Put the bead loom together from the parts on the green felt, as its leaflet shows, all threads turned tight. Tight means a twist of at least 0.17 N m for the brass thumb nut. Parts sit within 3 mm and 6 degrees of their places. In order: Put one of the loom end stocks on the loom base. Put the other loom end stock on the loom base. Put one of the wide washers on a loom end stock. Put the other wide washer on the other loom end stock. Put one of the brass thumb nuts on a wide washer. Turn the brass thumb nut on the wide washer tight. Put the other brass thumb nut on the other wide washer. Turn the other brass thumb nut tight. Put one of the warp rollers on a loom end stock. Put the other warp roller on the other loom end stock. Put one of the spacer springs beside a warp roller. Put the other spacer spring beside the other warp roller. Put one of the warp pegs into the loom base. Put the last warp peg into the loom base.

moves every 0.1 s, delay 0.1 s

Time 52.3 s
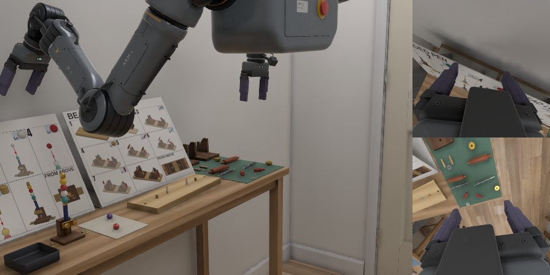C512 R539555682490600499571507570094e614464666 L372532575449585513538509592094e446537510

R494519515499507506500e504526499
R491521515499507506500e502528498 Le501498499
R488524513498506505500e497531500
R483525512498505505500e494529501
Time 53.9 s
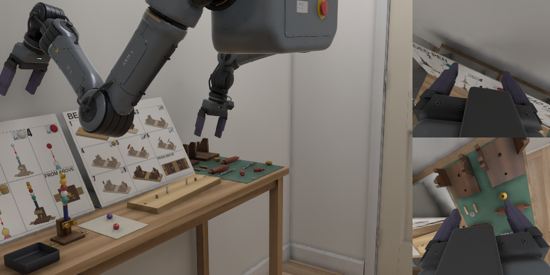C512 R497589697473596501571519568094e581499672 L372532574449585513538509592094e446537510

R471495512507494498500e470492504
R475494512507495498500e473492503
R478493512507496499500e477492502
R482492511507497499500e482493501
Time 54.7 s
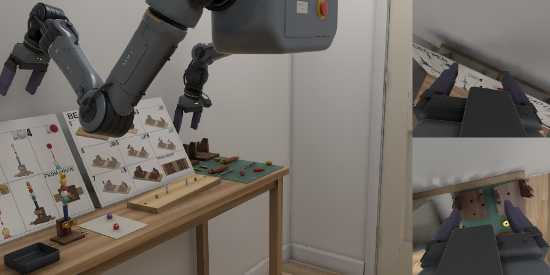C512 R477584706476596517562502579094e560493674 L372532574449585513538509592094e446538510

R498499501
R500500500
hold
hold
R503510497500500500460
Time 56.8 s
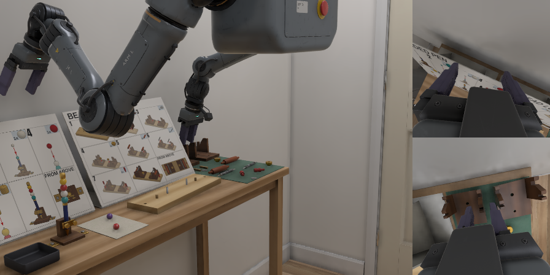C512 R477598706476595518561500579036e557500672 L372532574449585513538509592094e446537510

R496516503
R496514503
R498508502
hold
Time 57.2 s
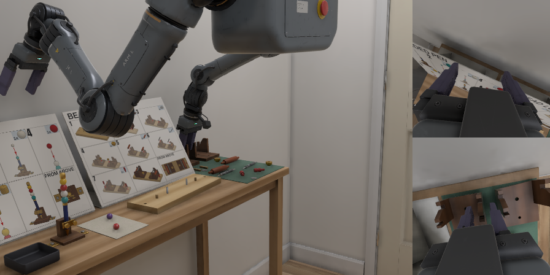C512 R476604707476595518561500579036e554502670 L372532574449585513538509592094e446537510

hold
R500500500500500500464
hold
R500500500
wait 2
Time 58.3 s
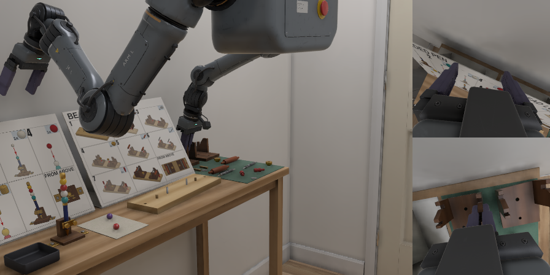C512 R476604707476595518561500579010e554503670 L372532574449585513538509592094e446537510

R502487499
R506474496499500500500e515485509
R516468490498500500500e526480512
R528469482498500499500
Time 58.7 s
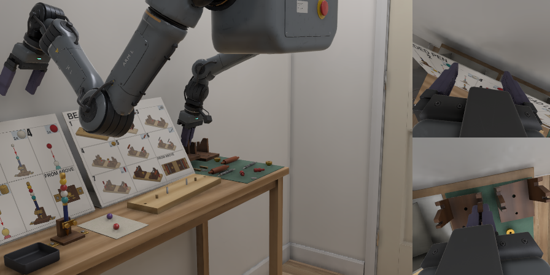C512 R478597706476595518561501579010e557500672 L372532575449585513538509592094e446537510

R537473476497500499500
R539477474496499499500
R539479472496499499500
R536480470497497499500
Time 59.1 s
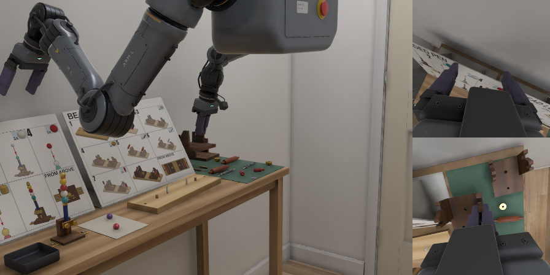C512 R496584694477596513560503580010e580490675 L372532575449585513538509592094e446538510

R528482465497492499500
R517485461497487498500
R503490462498484498500
R492494466499482498500
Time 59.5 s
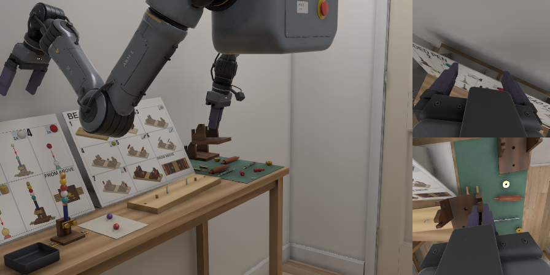C512 R504577678478597507546504589010e589487674 L372532574449585513538509592094e446538510

R486497469500482498500e483502503
R483499471500482499500e479503503
R482500473500482499500
R482500473499482499500
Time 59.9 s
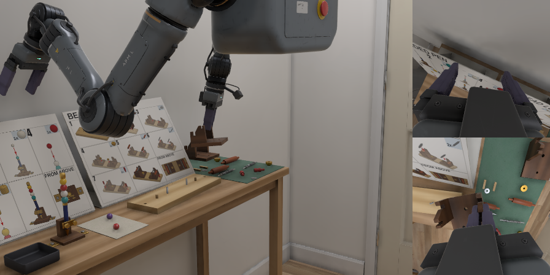C512 R498577666479598502523503597010e583488675 L372532574449585513538509592094e446538510

R482499473499482499500
R482499474500483500500
R482500474500483500500
R482500474500482500500
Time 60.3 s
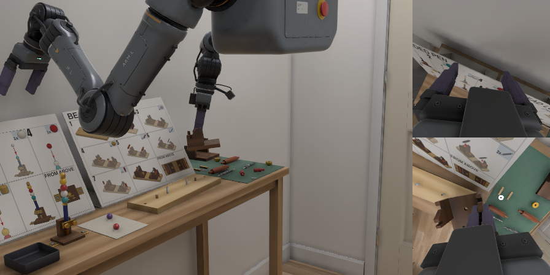C512 R490576655480598496496503600010e573491676 L372532575449585513538509592094e446538510

R481499474500482501500
R482500474500482501500
R482500473499482501500e475502497
R482500473499483501500e475502496
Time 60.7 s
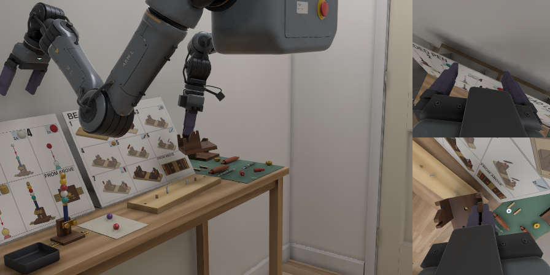C512 R480577641481598489465503594010e560493674 L372532574449585513538509592094e446538510

R483500473500483502500e476503495
R485501472500482502500
R486501471499482502500
R488502470499483502500
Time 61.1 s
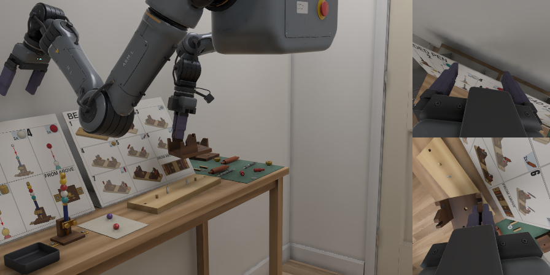C512 R474577630482597485444502583010e552494673 L372532574449585513538509592094e446538510

R491505468499483502500
R493507467498482503500
R495512466498483503500
R498517467498485503500
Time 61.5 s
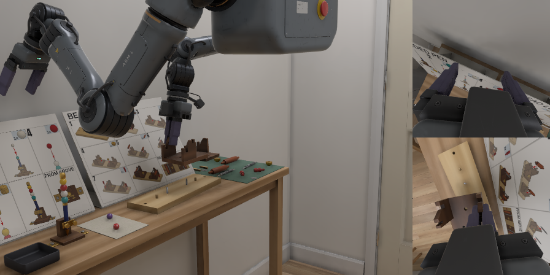C512 R470580616483596478424501564010e544498669 L372532574449585513538509592094e446538510

R499521476499489502500
R499521489499494501500
R500513497
R501504499
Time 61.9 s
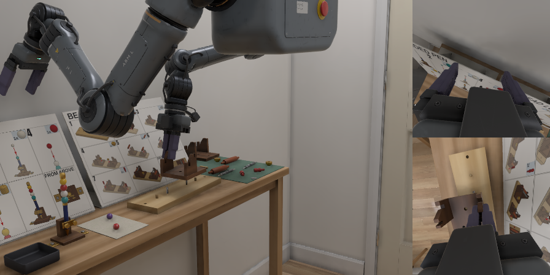C512 R470589608484595475415500553010e539503665 L372532574449585513538509592094e446538510

hold
hold
hold
R491500493e488498495
R482500484
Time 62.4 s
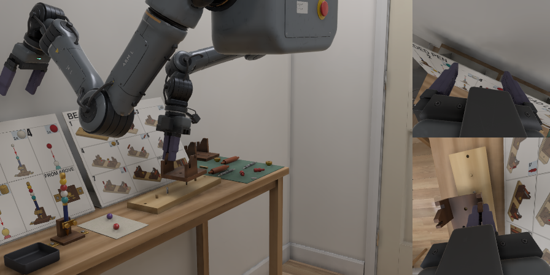C512 R468589606484595474415500553010e538504664 L372532575449585513538509592094e446537510

R477500479
R476502478
R475502477500501499500
R476502478
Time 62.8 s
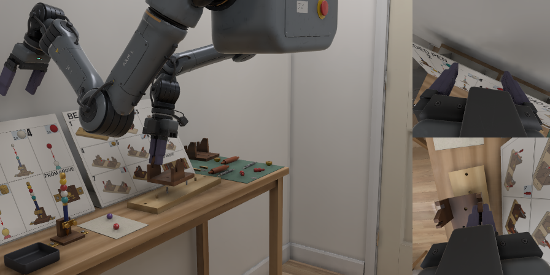C512 R459590598484595474415500553010e529505659 L372532575449585513538509592094e446537510

R484506485
R492510492
R498512497
R499511500
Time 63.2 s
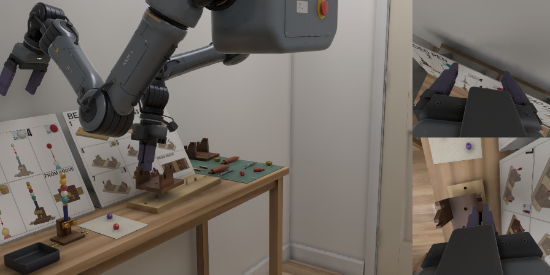C512 R453594592485596475416501554010e521508651 L372532575449585513538509592094e446537510

R500511501
R500511500
R500511500
R500509500
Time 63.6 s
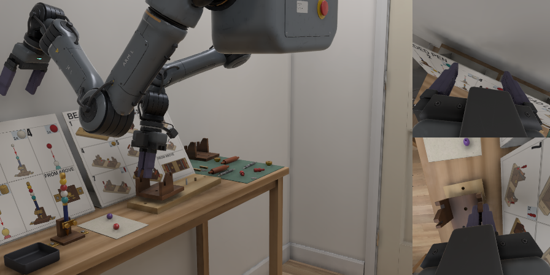C512 R453598592485595474416501554010e521510650 L372532575449585513538509592094e446537510

R500505500
hold
hold
R500501500500500500518
hold
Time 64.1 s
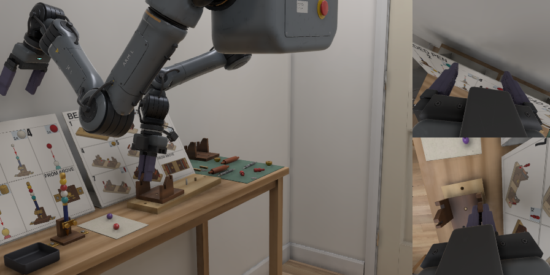C512 R453600592485595474416501554010e521511650 L372532575449585513538509592094e446537510

hold
hold
hold
hold
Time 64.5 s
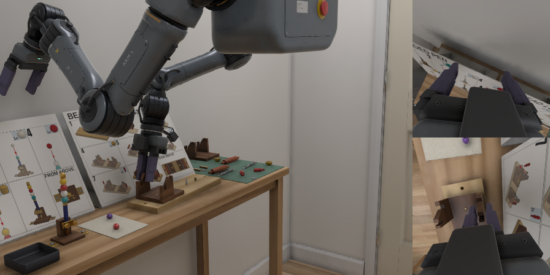C512 R453600592485595474416501554028e522511650 L372532575449585513538509592094e446537510

hold
hold
R501487503500501500500
R503475509501503500508e502486512
R507472524501507499500
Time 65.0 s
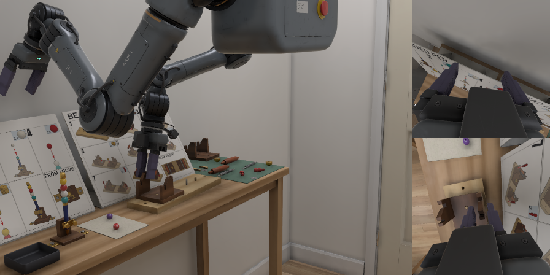C512 R453595594484596475417500556028e522508652 L372532574449585513538509592094e446537510

R512476536501511497500
R515481544501514497500
R515485547501515498500
R518489549502516498500
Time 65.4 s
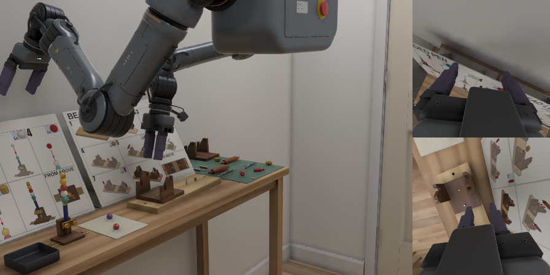C512 R458586609483596479428502569036e529504660 L372532575449585513538509592094e446538510

R519492548502517497500
R520495547501517498500
R521497547501516498500e533489516
R523499548501516498500
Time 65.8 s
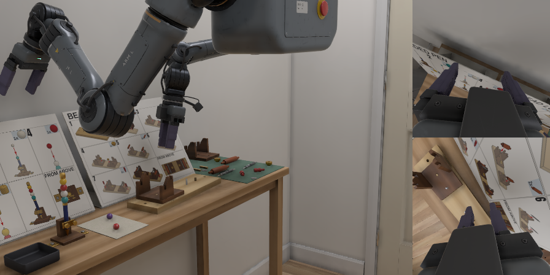C512 R469583633482597487450502587036e547498670 L372532574449585513538509592094e446538510

R522499548501517499500
R523501547500517499500
R523501547500517499500
R522500547501517500500
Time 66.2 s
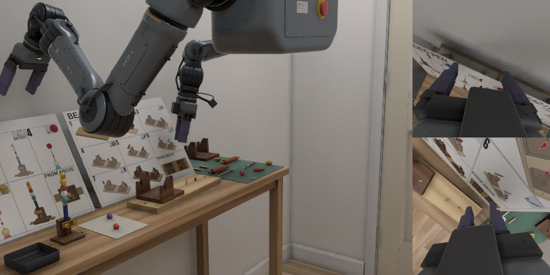C512 R478583652481598492471502596036e558496673 L372532574449585513538509592094e446538510

R522500547501517500500
R523501547501516500500e526489504
R523500548501516501500
R523499548501517501500
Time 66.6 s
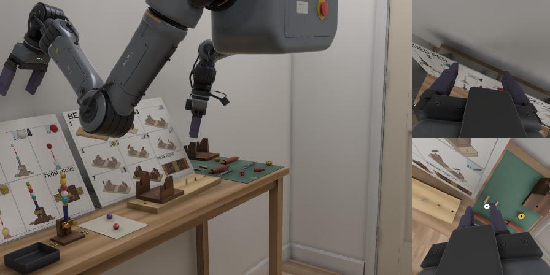C512 R487583673479598498496501600036e570493675 L372532574449585513538509592094e446538510

R523500547500517501500
R522501547500517501500
R520500549501517501500
R516501550501516502500
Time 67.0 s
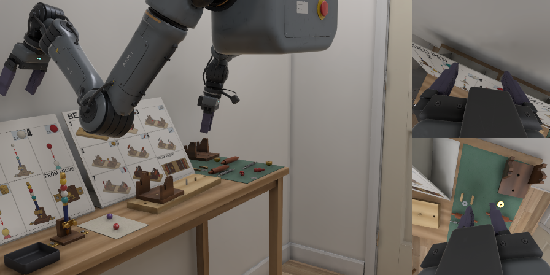C512 R498583694478597504523501597036e580490675 L372532575449585513538509592094e446538510

R511503551501516502500
R504505551502515502500
R497506550502513503500
R492510548502511503500
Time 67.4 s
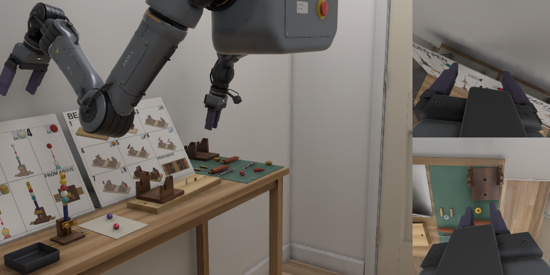C512 R501585717477597511545501589036e579491675 L372532575449585513538509592094e446538510

R489514542502510502500
R489518528502506501500
R491519515501503501500
R496513506501501500500
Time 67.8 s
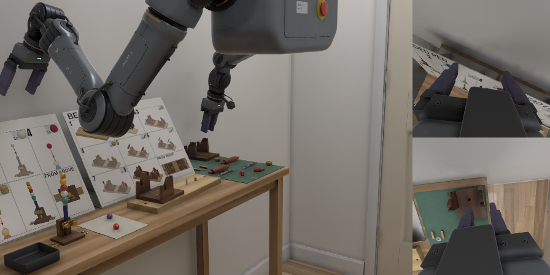C512 R498591732475596516555501583036e565495674 L372532575449585513538509592094e446538510

hold
hold
hold
hold
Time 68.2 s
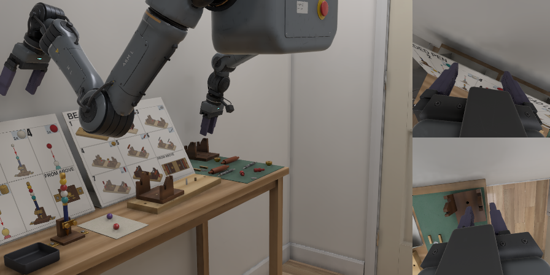C512 R497593733476596516555500583036e562497673 L372532575449585513538509592094e446538510

hold
R499500500
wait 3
R499507499
R498514499
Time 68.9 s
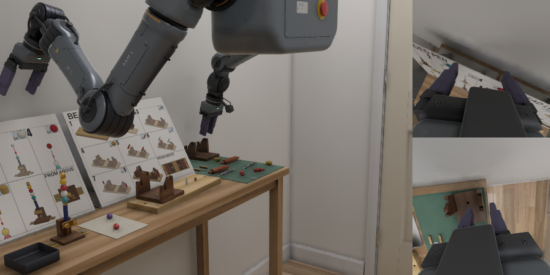C512 R497594733475596517555500583036e561498673 L372532575449585513538509592094e446538510

R497518500
R496517502
R496515503
R497513503
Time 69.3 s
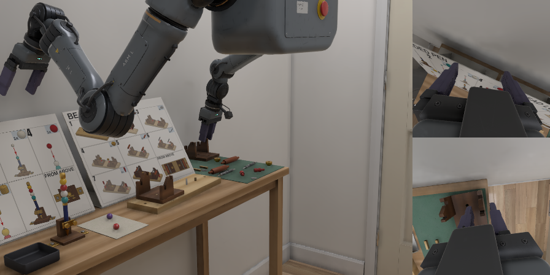C512 R495600733476596516555500583036e556501671 L372532574449585513538509592094e446538510

R498508501
hold
R500500501500500500500
R500500501500500500464
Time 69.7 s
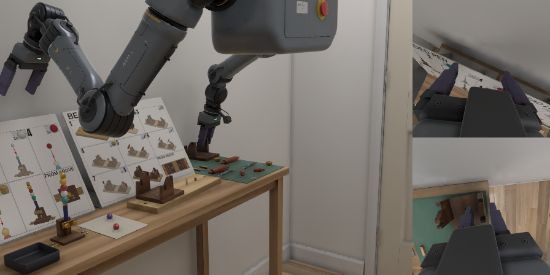C512 R494604734475596516555500583036e550503669 L372532574449585513538509592094e446538510

hold
hold
hold
hold
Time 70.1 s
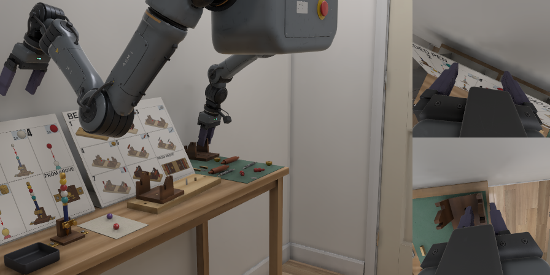C512 R494604734475596516555500583034e550503669 L372532575449585513538509592094e446538510

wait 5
R500500500500500500523
hold
hold
hold
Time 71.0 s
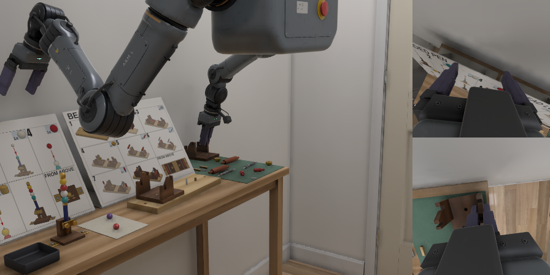C512 R494604734475596516555500583013e550503669 L372532575449585513538509592094e446538510

hold
hold
hold
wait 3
R503489498
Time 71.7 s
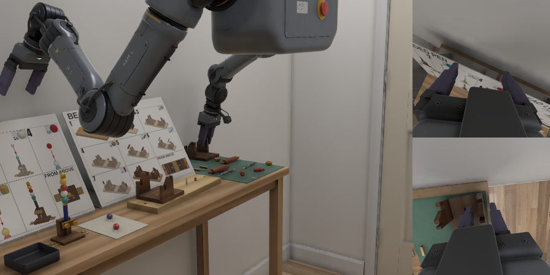C512 R494604734475596516555500583036e550503669 L372532575449585513538509592094e446538510

R506478496e530484513
R509475497
R506479496
R503488497
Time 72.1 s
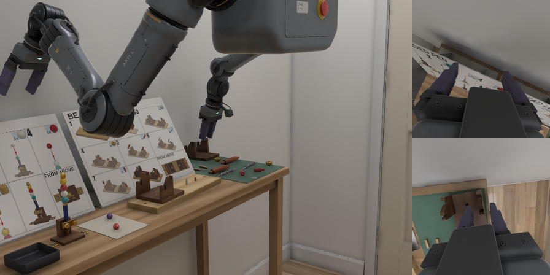C512 R497595733476596517556500583036e562497673 L372532575449585513538508592094e446537510

hold
hold
hold
R497507501
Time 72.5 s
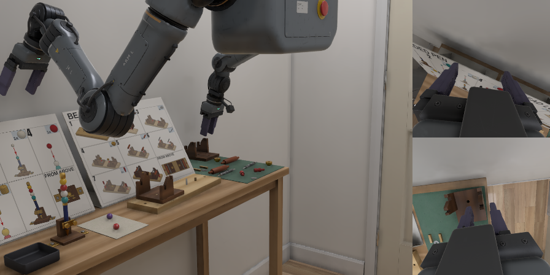C512 R497594732475596516555500583036e563496674 L372532574449585513538509592094e446537510

R495514502
R495517502500499500500
R496517503
R496516503
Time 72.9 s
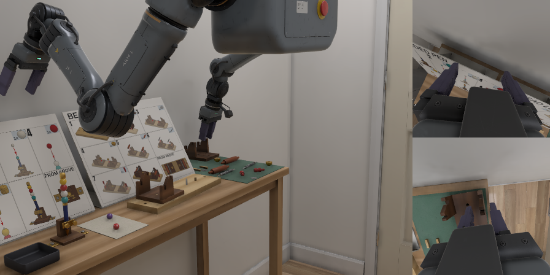C512 R496599733475596516555500584036e558499672 L372532574449585513538509592094e446537510

R496514502
hold
R500502501
hold
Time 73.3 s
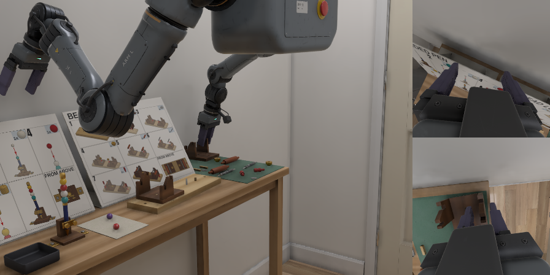C512 R494604734475596516555500584036e550502669 L372532574449585513538509592094e446537510

R500500500500500500464
hold
hold
hold
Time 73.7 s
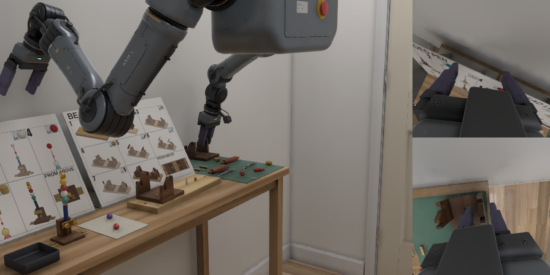C512 R494604734475596516555500584036e550502669 L372532574449585513538509592094e446537510

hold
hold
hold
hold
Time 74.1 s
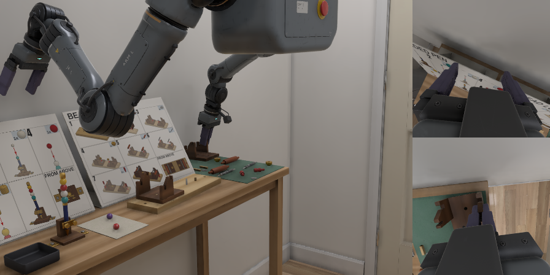C512 R495604734475596516555500584010e550502669 L372532575449585513538509592094e446537510

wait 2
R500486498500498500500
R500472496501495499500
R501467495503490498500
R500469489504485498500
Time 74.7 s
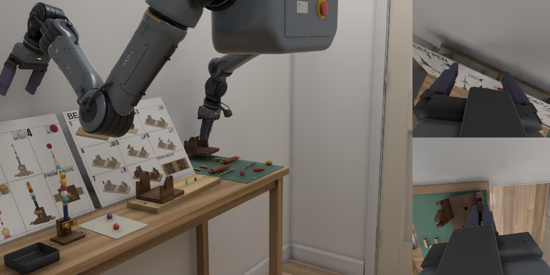C512 R495596733476596516550498587012e556499672 L372532575449585513538509592094e446537510

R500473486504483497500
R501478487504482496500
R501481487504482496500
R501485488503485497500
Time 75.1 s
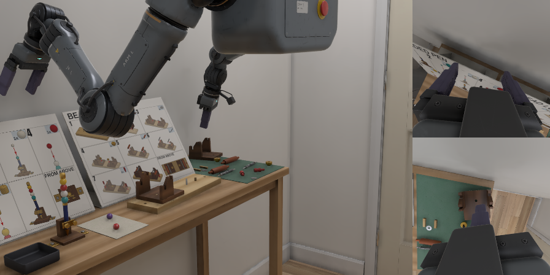C512 R495584726476596517522489597000e568490676 L372532575449585513538509592094e446537510

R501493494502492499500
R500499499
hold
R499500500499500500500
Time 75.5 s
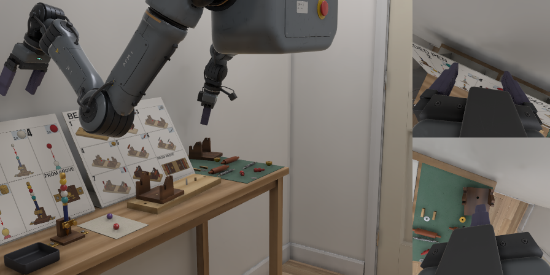C512 R495582725476596517515487598000e570489676 L372532574449585513538509592094e446537510

hold
hold
R504506506498505501536
R508513513495510503500
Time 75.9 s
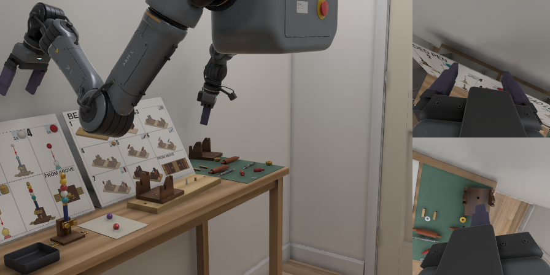C512 R495582725476596516516488598000e569489676 L372532575449585513538509592094e446537510

R510517516494513504500
R509518516494514504500
R506518513495511503500
R503516510497508502500
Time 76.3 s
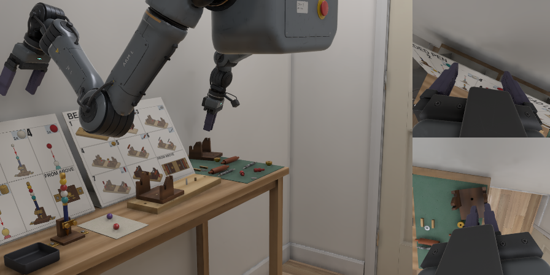C512 R499590732473596512535498594023e566493675 L372532575449585513538509592094e446537510

R502510506
hold
hold
hold
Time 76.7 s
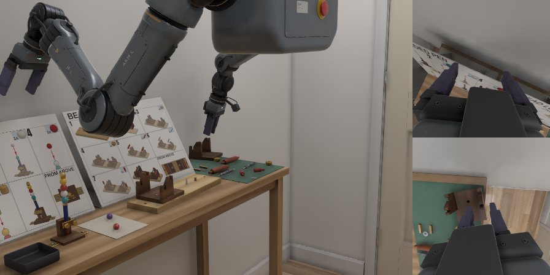C512 R500593734473596512539500592036e561496674 L372532575449585513538509592094e446537510

hold
hold
hold
R500500501
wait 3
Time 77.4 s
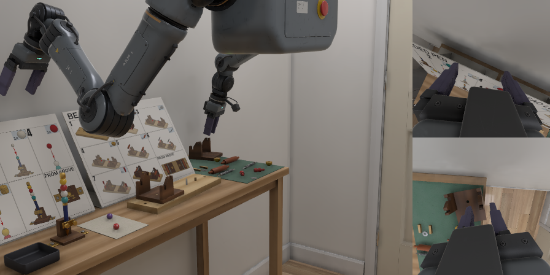C512 R500593734473596512539500592036e561496674 L372532575449585513538509592094e446537510

R497507500
R495514501
R494518501
R495517502
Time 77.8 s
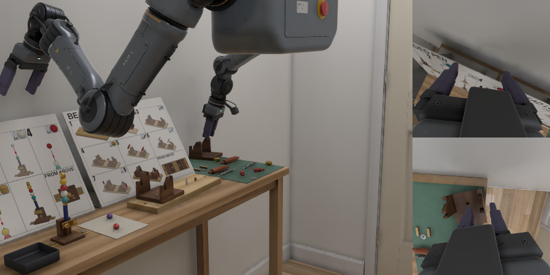C512 R498597734473596512539500592036e558498673 L372532574449585513538509592094e446537510

R496516502
R496513502
R497507501
hold
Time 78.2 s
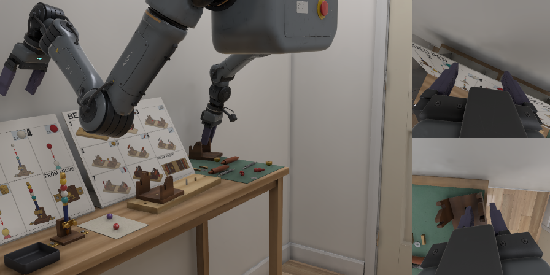C512 R496604735473596512539500592036e547502668 L372532574449585513538509592094e446537510

hold
R501500500500500500464
hold
hold
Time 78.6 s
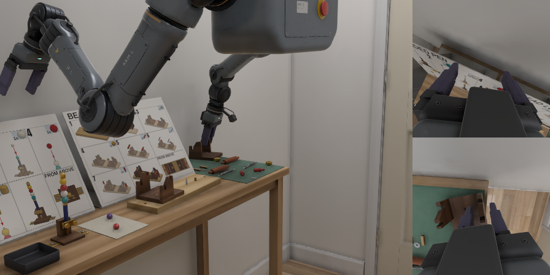C512 R496604735473596512539500592036e546502668 L372532575449585513538509592094e446537510

hold
hold
hold
hold
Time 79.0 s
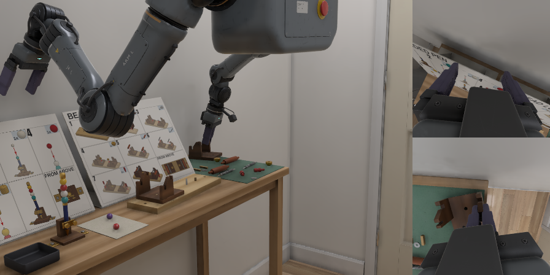C512 R497604735473596512539500592010e546502668 L372532575449585513538509592094e446537510

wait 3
R500487499
R500472498500498500500
R501462496502491499500
R500461490504486498500
